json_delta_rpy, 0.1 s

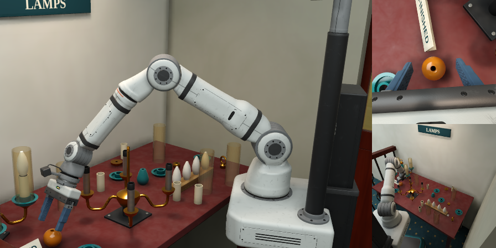R 703 222 79, 25 43 -87, 87 -50 0, 79. Camera 92 1384 809, 16 -94 -30, -98 -18 4

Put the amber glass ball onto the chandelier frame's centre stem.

{"arm": {"position": {"x": -0.6, "y": 0.2, "z": -3.8}}}
